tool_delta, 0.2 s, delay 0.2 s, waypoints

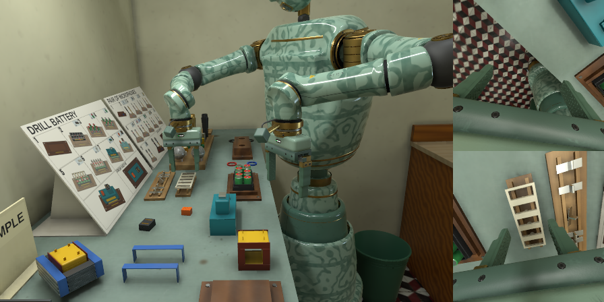R -139 332 949, 1 100 0, -100 1 3, 62. L 131 297 713, 0 100 0, -47 0 88, 110. Base. Camera 1198, -1 29 96, 100 3 0

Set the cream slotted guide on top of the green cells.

R501500503499500500500 L500500500 B500500500
